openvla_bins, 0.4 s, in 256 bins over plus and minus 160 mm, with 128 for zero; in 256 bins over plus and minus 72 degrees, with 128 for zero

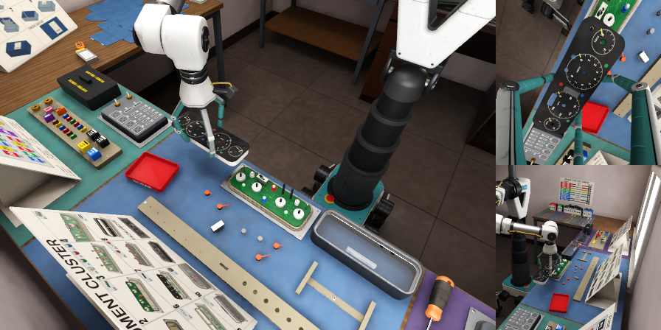R -116 -68 774, 0 62 79, -61 63 -49, 93, tips 0 -57 199, 44 27 200, -44 26 200. Base. Camera 684, 0 -62 -79

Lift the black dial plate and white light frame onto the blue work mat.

103 144 179 128 128 128 113 128 128 128 128 128 128 128 128 128 128 128 128
